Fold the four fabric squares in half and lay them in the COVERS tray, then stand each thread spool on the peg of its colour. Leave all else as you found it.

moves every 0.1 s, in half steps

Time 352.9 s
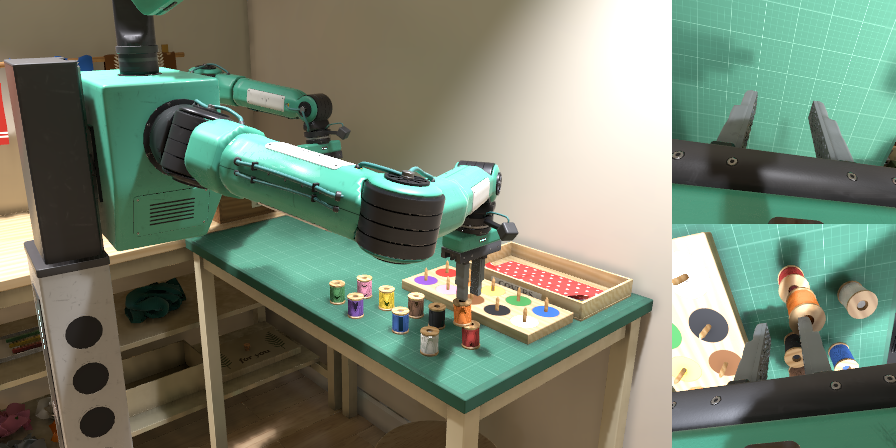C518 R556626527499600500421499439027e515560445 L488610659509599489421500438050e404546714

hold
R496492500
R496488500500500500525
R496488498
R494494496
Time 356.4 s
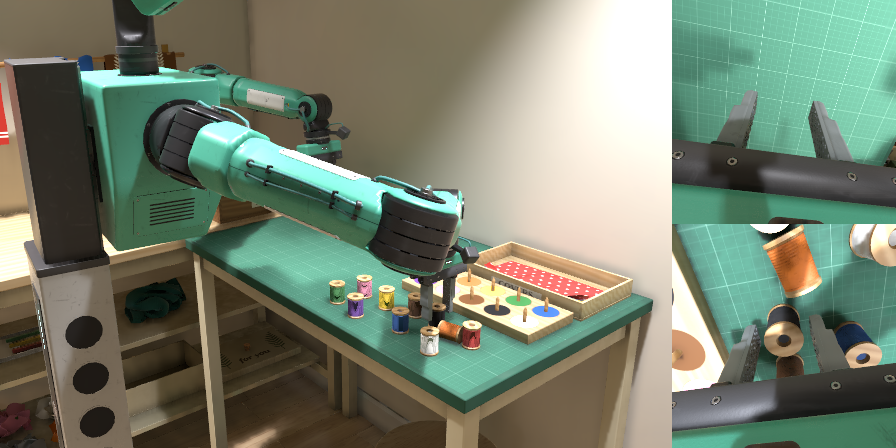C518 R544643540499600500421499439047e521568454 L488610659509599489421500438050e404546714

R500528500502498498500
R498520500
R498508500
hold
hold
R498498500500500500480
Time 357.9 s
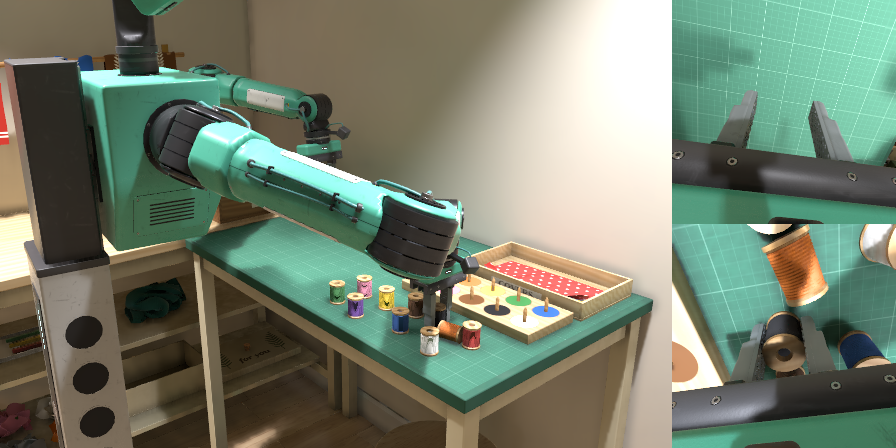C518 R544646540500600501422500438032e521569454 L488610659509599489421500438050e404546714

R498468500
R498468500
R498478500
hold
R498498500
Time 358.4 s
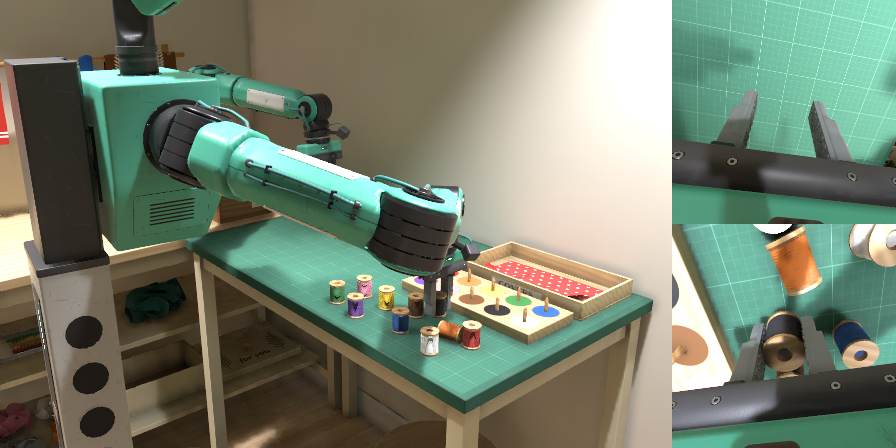C518 R544640540500600501422500438032e520568453 L488610659509599489421500438050e404546714

hold
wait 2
R502484500500502500500
R510470503498502500500
R524460504
R538458507
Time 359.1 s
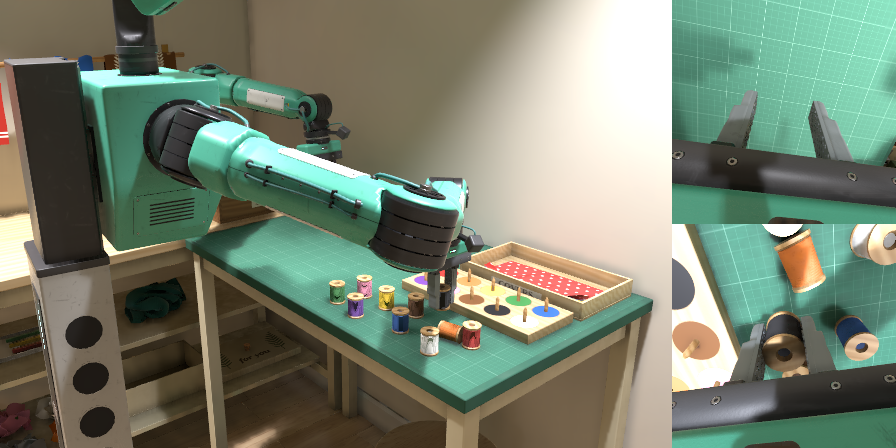C518 R547635541500600500421500439032e521567454 L487610659509599490421500438050e404546714

R550464508
R557474511
R561486511
R563494511
R563500511
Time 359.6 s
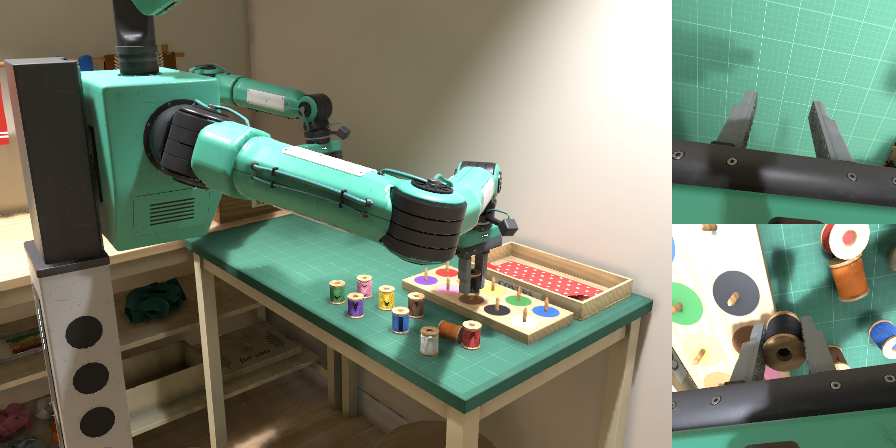C518 R563630543499600500421499439032e525567460 L488610659509599490421500438050e404546714

R559502511
R549502510e518500532
R536502505
R516500503
R504500500
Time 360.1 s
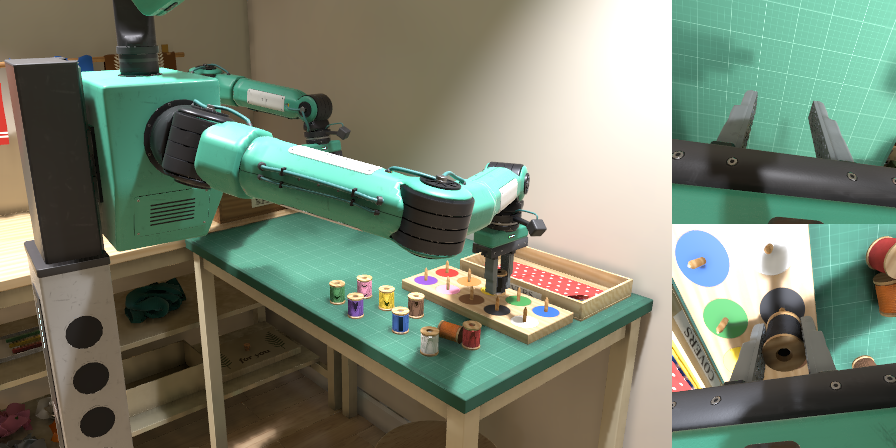C518 R574631545500600500421499439032e529567466 L488610659509599489421500438050e404546714

hold
hold
hold
R496502500
R498504500
R498506500
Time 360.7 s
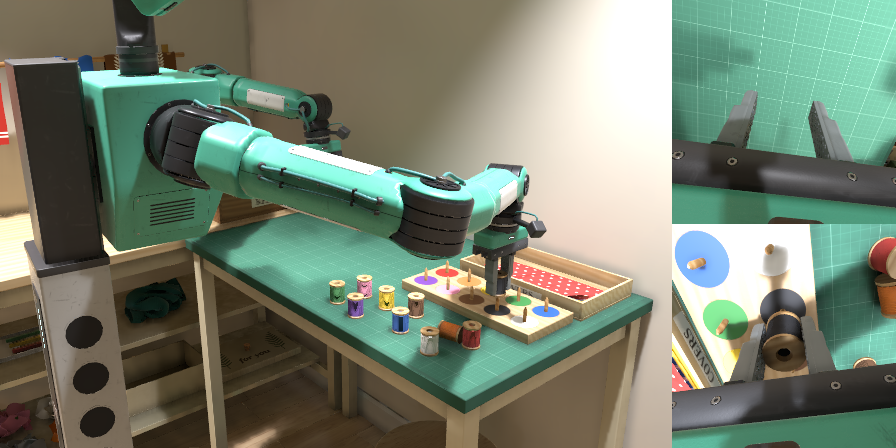C518 R575632545500600500421500439032e529567467 L488610659509599489421500438050e404546714

R498508500
R498510500
R498508502
R496508502
R496508500
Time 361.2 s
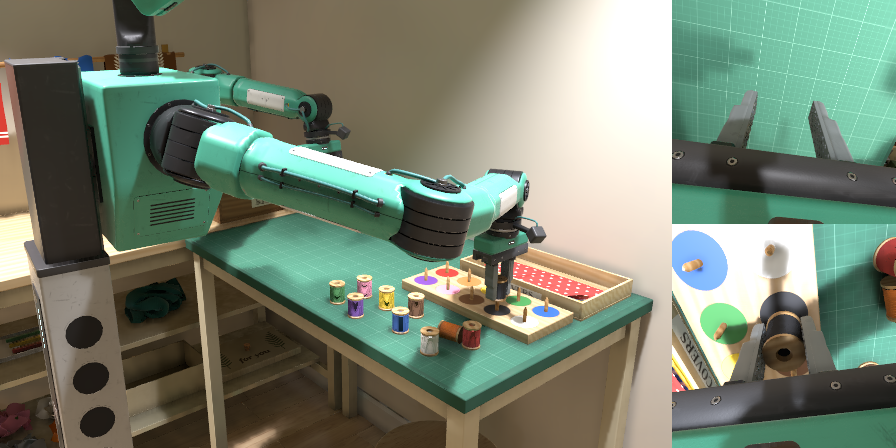C518 R575635546500600500421500439032e529568467 L488610659509599489421500438050e404546714

R498508500
R498506500
R498506500
R498508500
R498508500
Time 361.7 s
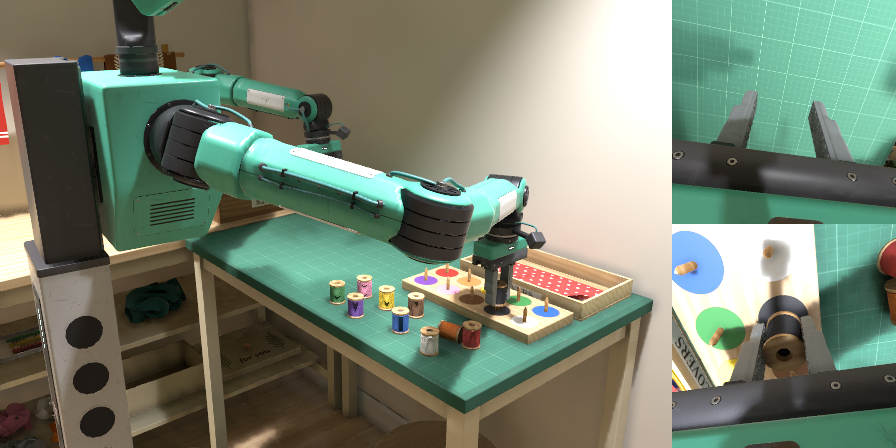C518 R575638545500600500421500439032e529569467 L488610659509599489421500438050e404546714

R498508500
R498508500
R498508500
R498508500
R498508500
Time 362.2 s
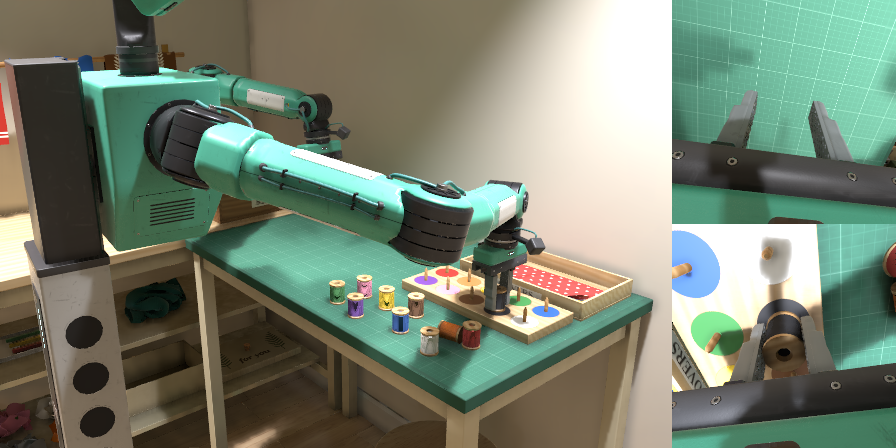C518 R575641546500600500421500439032e529570468 L488610659509599489421500438050e404546714

hold
R498500500500500500504
hold
hold
hold
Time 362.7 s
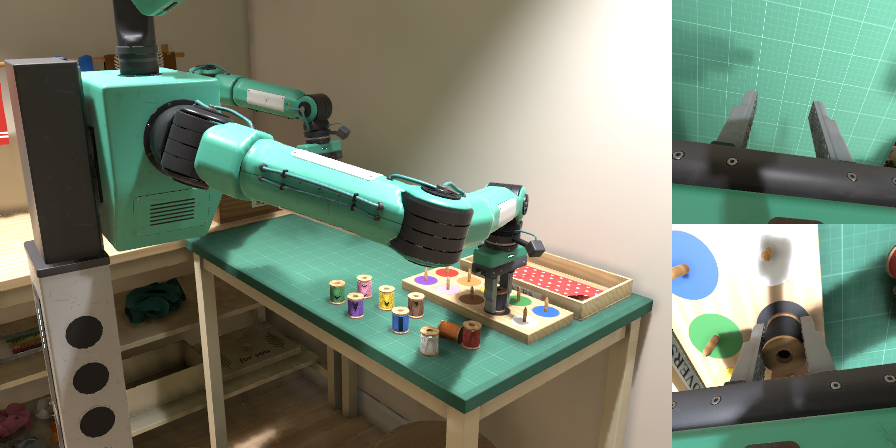C518 R575641546500600500421500439031e529571468 L488610659509599489421500438050e404546714

hold
R498496500500500500515
hold
hold
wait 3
R498484500
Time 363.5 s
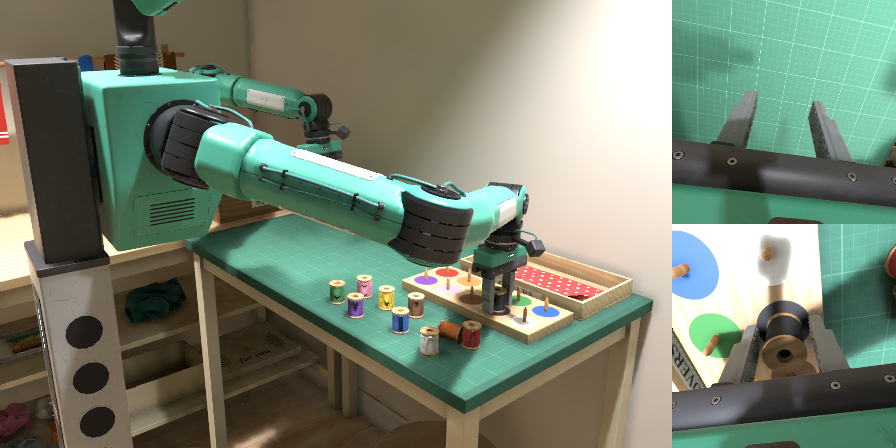C518 R575641545500600500421499439046e529571468 L488610659509599489421500438050e404546714

R496468500
R496448498
R490440495
R475448490498500498500
R459464481494498496500
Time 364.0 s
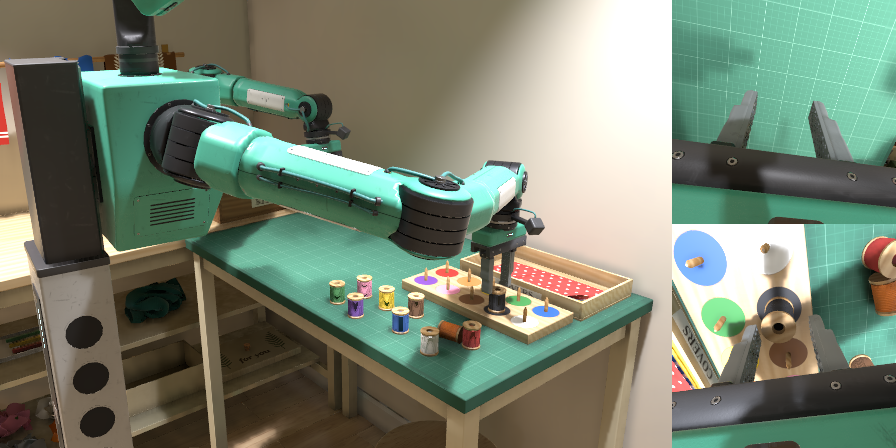C518 R572630544500600499421500439046e528566465 L488610659509599489421500438050e404546714

R456480478489494489500
R457492483483490485500
R461498487479490482500
R467496489479490482500
R469496489480490480500
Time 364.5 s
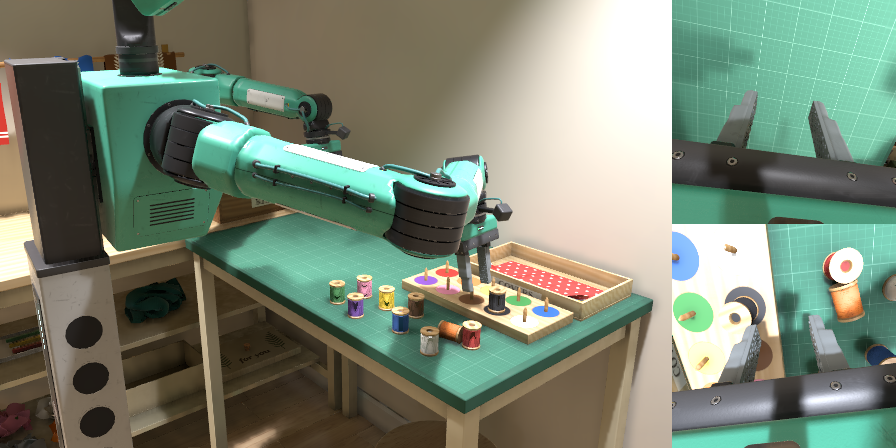C518 R562627540514598485426501432046e526565461 L488610659509599489421500438050e404546714

R467496487480490480500
R465496485479490482500
R465496485480490480500
R461504483480490480500
R457514481482490480500
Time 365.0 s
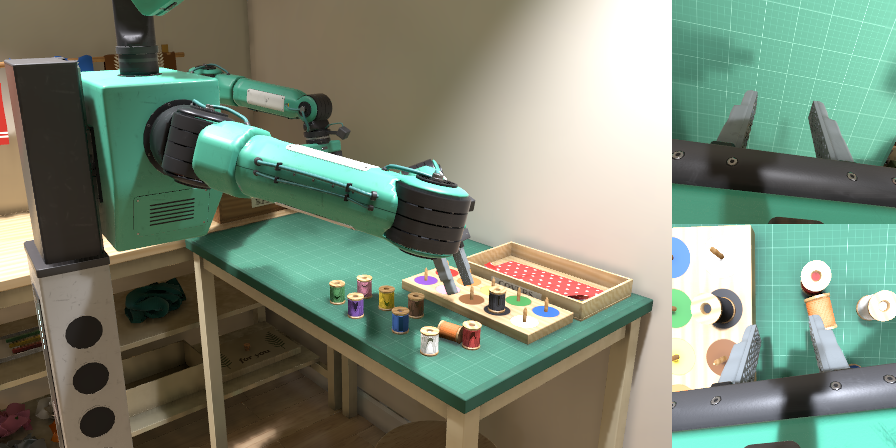C518 R553627536534589470433500426046e527566462 L487610659509599489421500438050e404546714

R456526478482490480500
R460534479484492481500
R465532481487494485500
R475524486491496489500
R487512493
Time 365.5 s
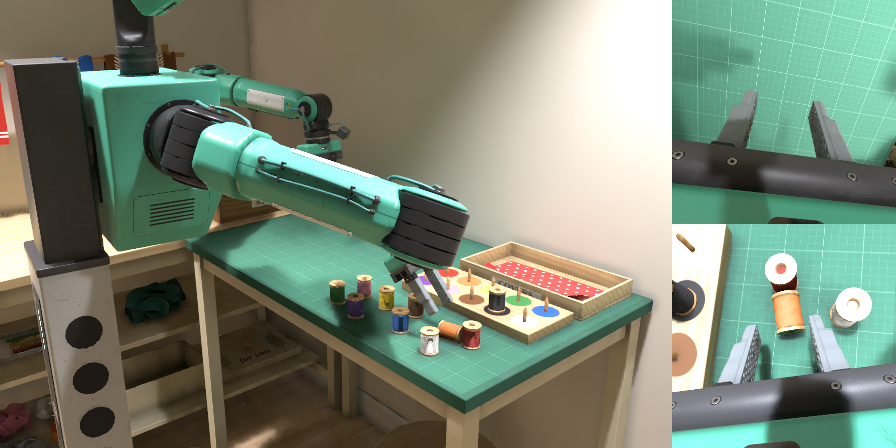C518 R544635531549579462438500421046e526570463 L487610659509599489421500438050e404546714

hold
hold
R500504498
R502510496
R502516494
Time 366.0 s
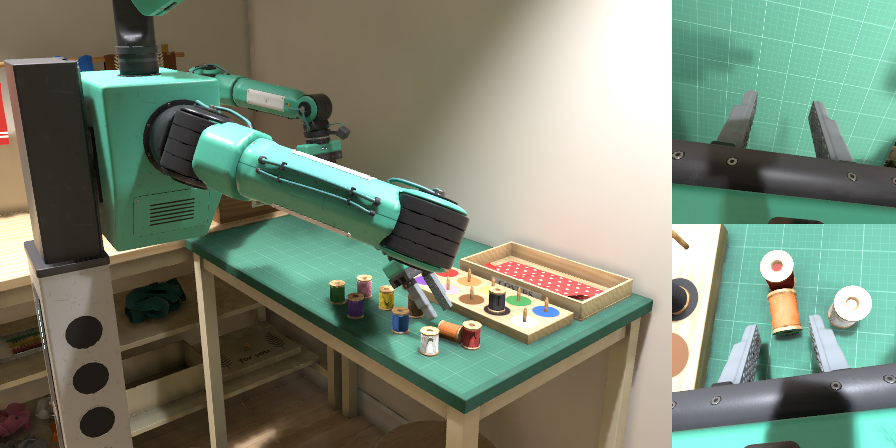C518 R544637531549578462439500421046e526571463 L487610659509599489421500438050e404546714

R504520494500498498500
R506522495
R507522493500500500500
R505522492e502498502
R504520494e502500504
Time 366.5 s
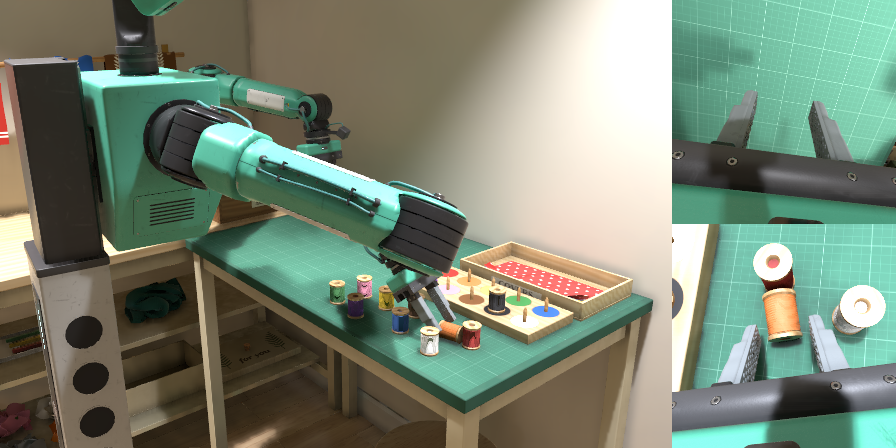C518 R546644529549578462439500421046e526572463 L488610659509599489421500438050e404546714

R504516496
R502512496
R500506498
hold
hold
R498498500500500500477
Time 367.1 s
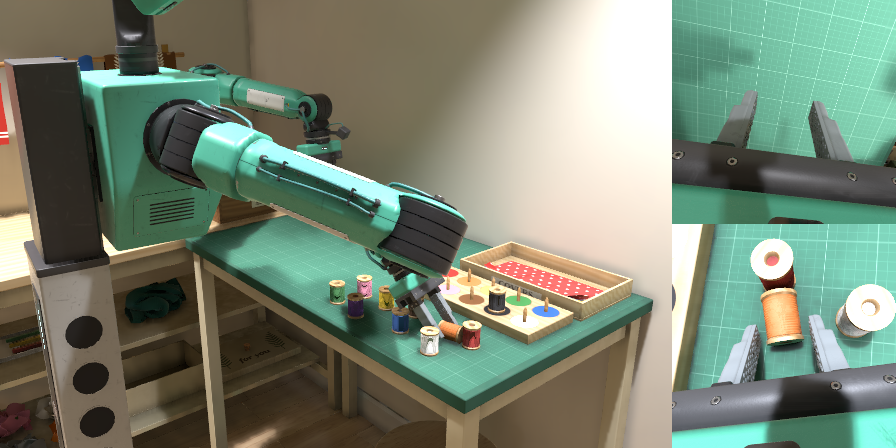C518 R547646528549578462439500421046e525573463 L487610659509599489421500438050e404546714

hold
hold
hold
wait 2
R496488500
R494476502
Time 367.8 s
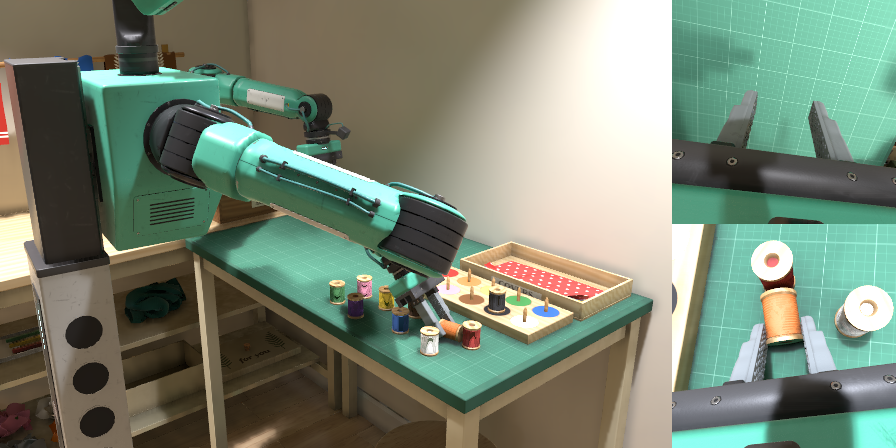C518 R546645528549578462439500421032e525573463 L488610659509599489421500438050e404546714

R494462504
R494454504
R496450506502500502500
R495452510505500506500
R499456514511504515500
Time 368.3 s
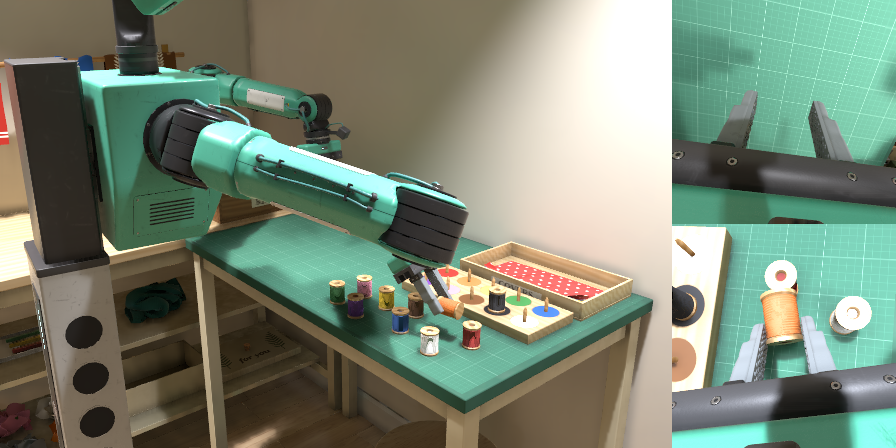C518 R545633530547581464439500421032e525568461 L487610659509599489421500438050e404546714

R501460518514506521500
R502470522518504524500
R504480524520504524500
R506486527520506524500
R510488531520506524500
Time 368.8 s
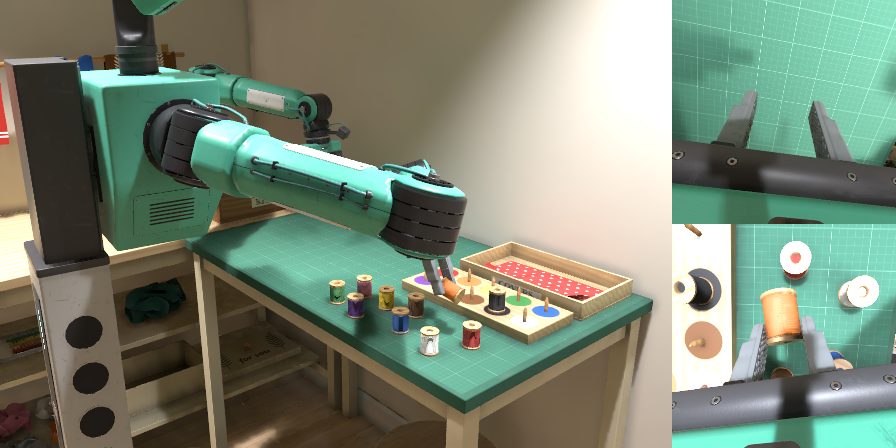C518 R547627537526594477435499424032e525564459 L487610659509599489421500438050e404546714

R509488533520504522500
R511488533520504522500
R511490533522504522500
R511492535522504524500
R511492537522504524500
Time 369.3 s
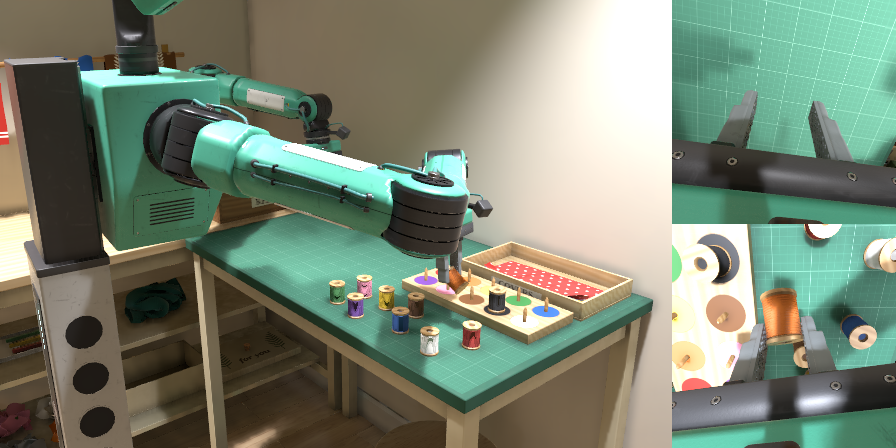C518 R551625546504600496432500427032e525564460 L487610659509599490421500438050e404546714

R513492537520506522500
R513494537520506522500e509502515
R513496537522504522500
R513494539524504520500
R513496539522506520500
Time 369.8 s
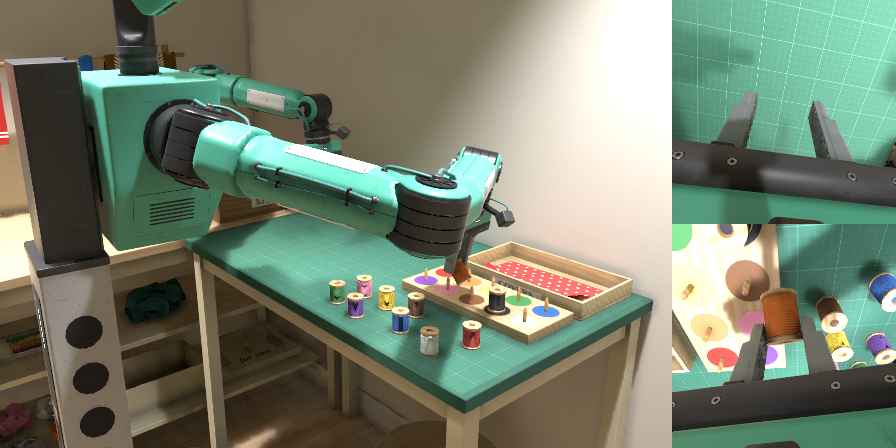C518 R555624556484597516428500430032e527566463 L488610659509599490421500438050e404546714

R513496539522506520500
R513496539522506520500
R515496541524508520500
R515498541524508520500
R515498543524506520500
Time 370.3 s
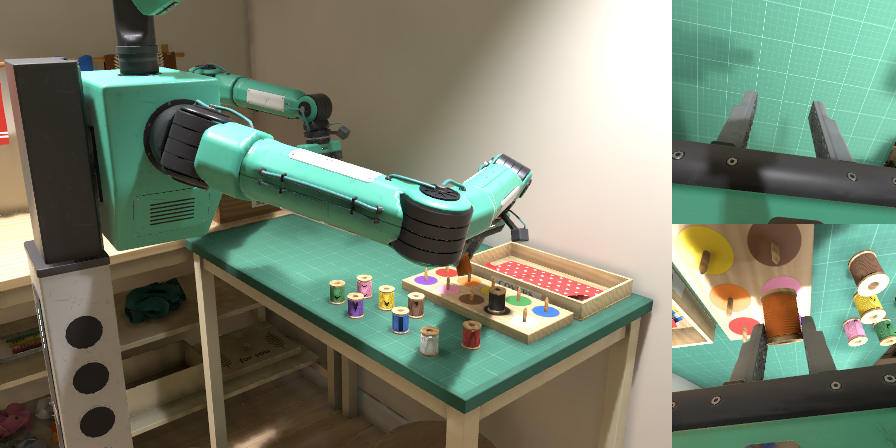C518 R560623567468587537424500435032e529570468 L488610659509599490421500438050e404546714

R515496543522506520500
R514496545524506520500
R516498545525506518500
R517502543525504518500
R517504539523502518500
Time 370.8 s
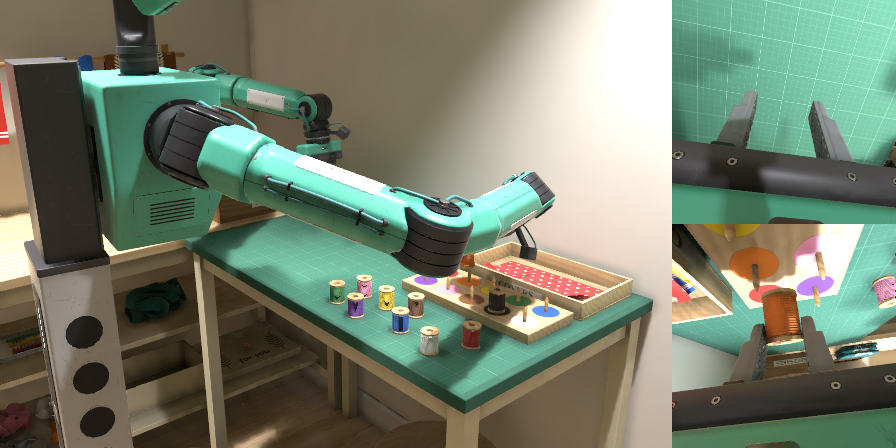C518 R565624579456570556421500438032e530578476 L488610659509599490421500438050e404546714

R514508531517502513500
R508508523511500509500
R501506510506500504500
R500502502
hold
hold
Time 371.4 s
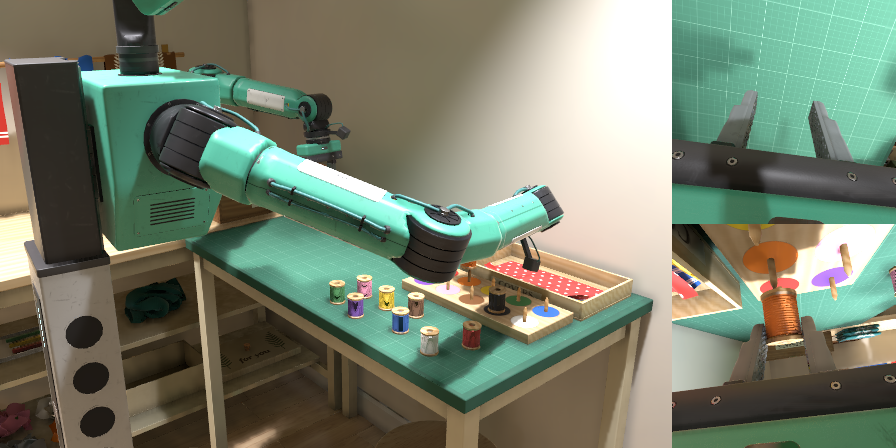C518 R567626583452563561421500439032e531582482 L487610659509599490421500438050e404546714

hold
R500500502
R502504502
R502508500
R500508500
R498508500
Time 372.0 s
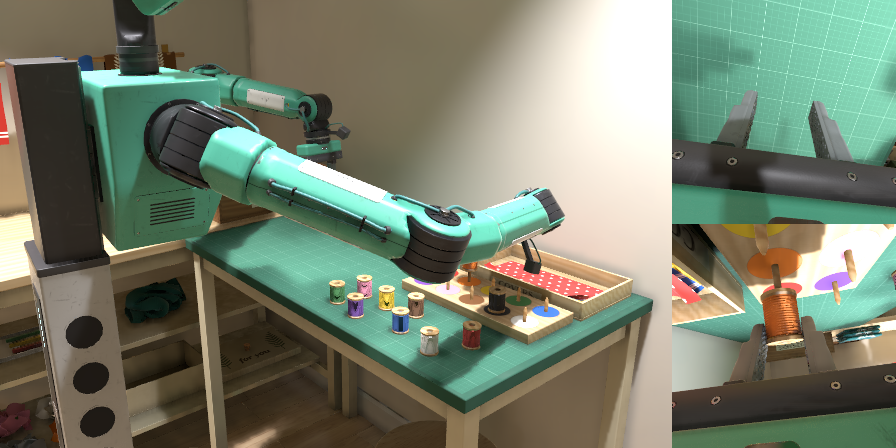C518 R568627583452563561421500439032e531583483 L488610659509599489421500438050e404546714

R496508500
R498508498
R498508500
R498508500
R498508500
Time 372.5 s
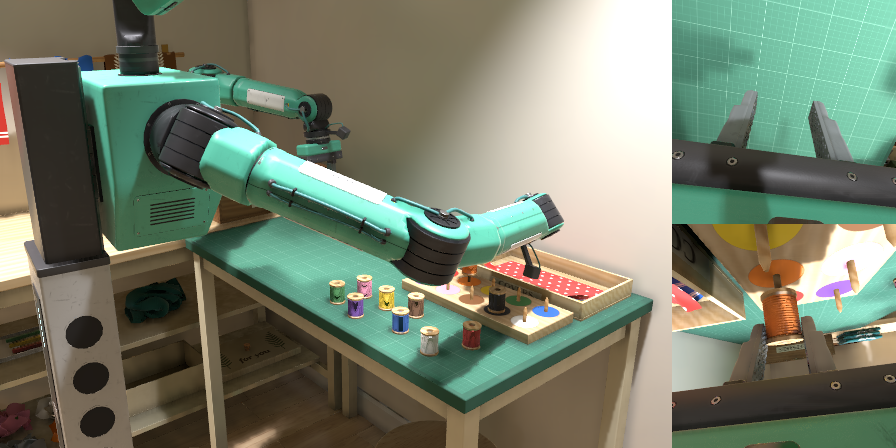C518 R568630583452563561421500439032e531584483 L488610659509599489421500438050e404546714

R498508498
R496508500
R498508500
R498508500
R498508500
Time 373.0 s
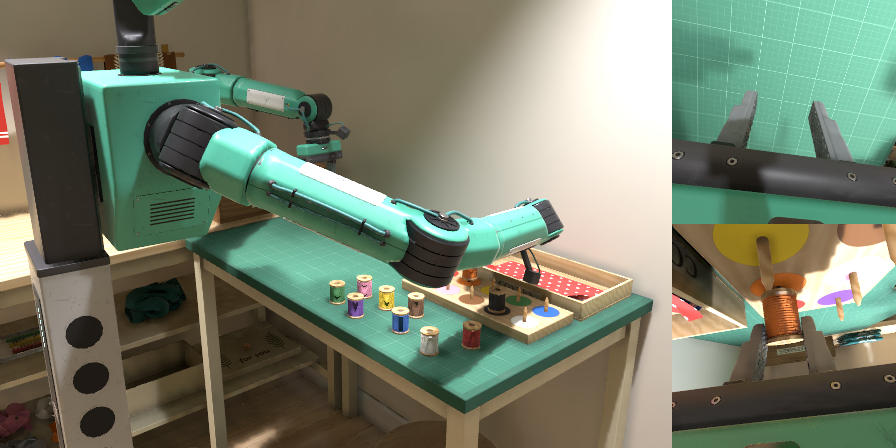C518 R568633583452563561421500439032e530585484 L488610659509599489421500438050e404546714

R496506500e503498508
R498506500
R498506500
hold
R498498500
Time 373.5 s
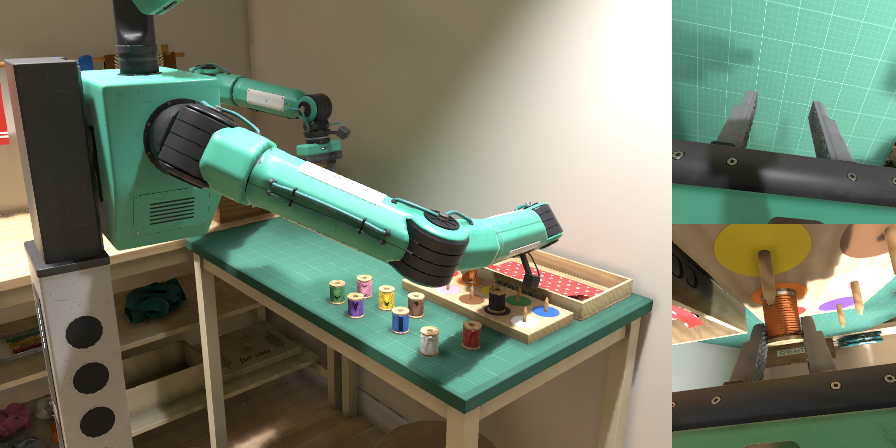C518 R568635583452563561421500439032e530585484 L487610659509599489421500438050e404546714

hold
hold
hold
hold
hold
R498498500500500500515
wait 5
R498490498
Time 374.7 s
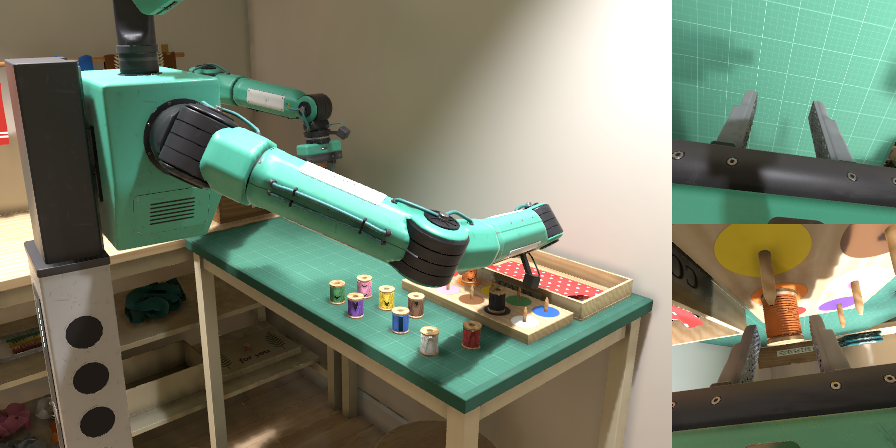C518 R568635583452563561421500439047e531585484 L488610659509599489421500438050e404546714

R498480496
R500470496
R498464496
R491464491494500496500
R481468488489500491500
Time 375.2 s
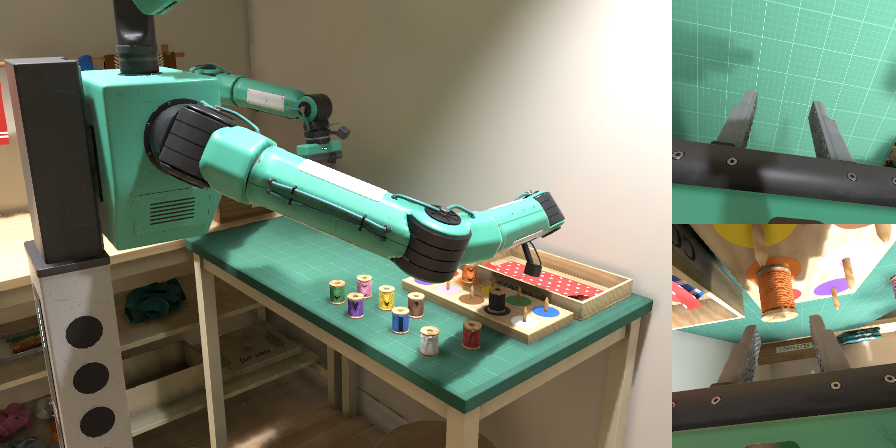C518 R567628582453564560421499439047e531582482 L488610659509599489421500438050e404546714

R467476485483500485500
R459486481477500482500
R455492480476500480500
R453496480476500480500
R454500478476500480500
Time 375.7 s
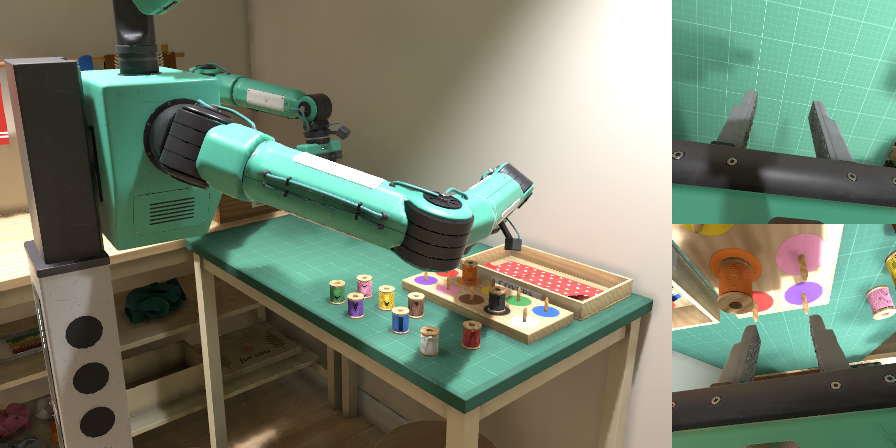C518 R557624578465581546421500439047e530574473 L487610659509599489421500438050e404546714

R452502478475500482500
R449502480475500482500
R448502478475500482500
R446502478474498480500
R446502478474498480500
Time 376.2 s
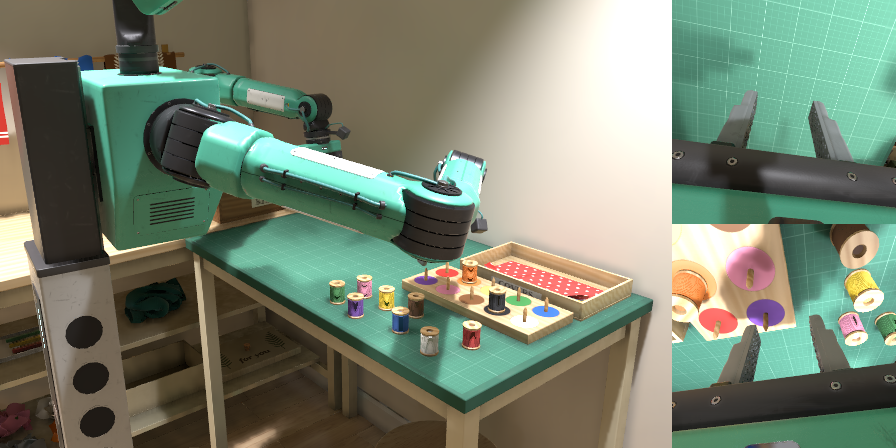C518 R544626572480595526421500438047e530569469 L487610659509599489421500438050e404546714

R442504477475500482500
R438504475477500482500
R434508475477500482500
R436516475481500486500e507496515
R444532477485500489500e505504512
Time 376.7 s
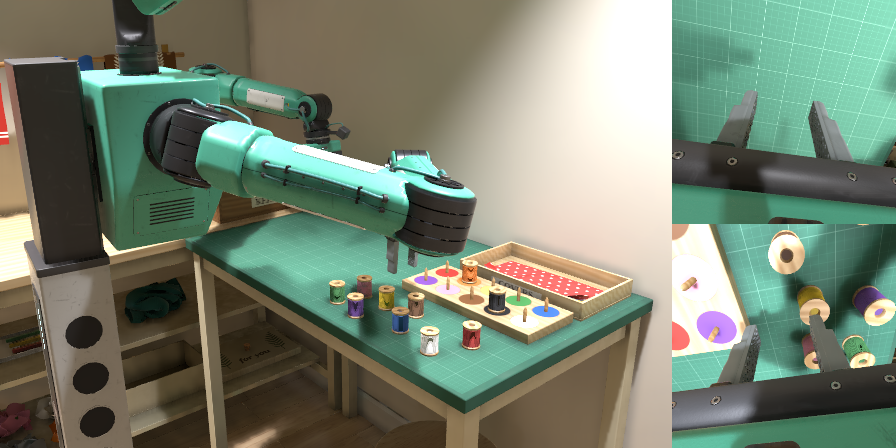C518 R527628565496600505421500438047e531568471 L487610659509599489421500438050e404546714

R453546480489500493500e499522508
R469554487494500498500e497526508
R484554495
R494548500
R498540500
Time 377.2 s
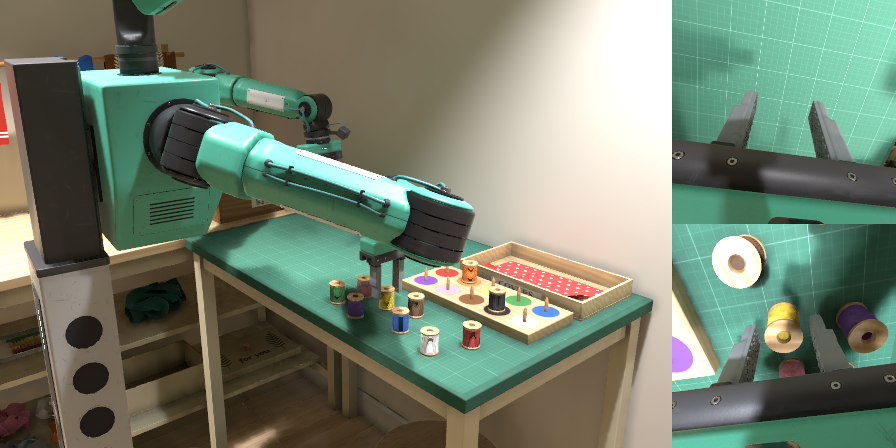C518 R521642562499600500421499438047e530573472 L488610659509599489421500438050e404546714

R500528500
R498520498
hold
hold
R498498500
